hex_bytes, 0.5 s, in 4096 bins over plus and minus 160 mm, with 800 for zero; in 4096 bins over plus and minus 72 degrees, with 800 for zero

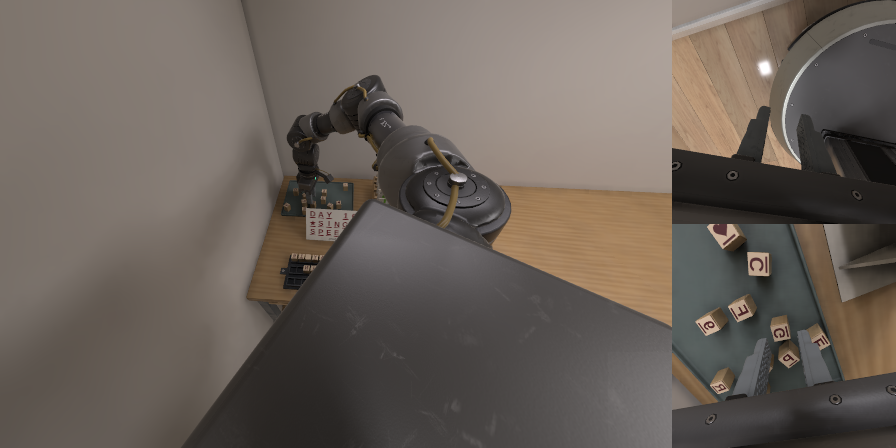R -99 656 635, -1 100 0, -24 0 -97, 30. L -154 1092 -277, 0 100 -1, 53 0 85, 30. Base. Head -58 53. Camera 1571, 0 80 61, 100 0 0

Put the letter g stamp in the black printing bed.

8277DC984800800800BA8800800800800800800BA3800800800800800
